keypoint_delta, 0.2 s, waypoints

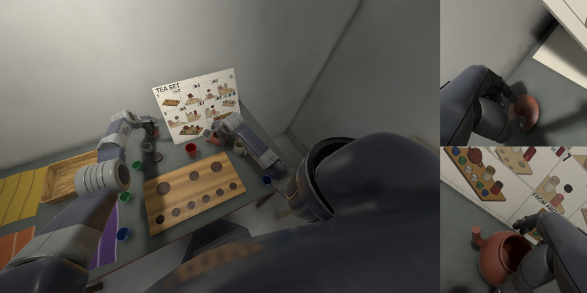R -10 622 479, 1 100 0, -41 1 91, 96, tips 15 -12 123, 24 105 124, 6 106 125, -10 40 66, -21 39 59. L -382 641 532, 0 100 0, 8 0 -100, 12, tips 15 -29 124, 16 -67 124, 6 -43 73, -10 -40 65, -22 -39 59. Base. Head -25 56. Camera 674, 0 83 56, 100 0 0

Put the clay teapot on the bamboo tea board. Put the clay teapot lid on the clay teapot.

R500508500500500500500500500t500500500i499500500m499500500r500500500l500500500 L501499500499501495498501505t500504501i499498501m500500501r500500500l501500500 B500500500
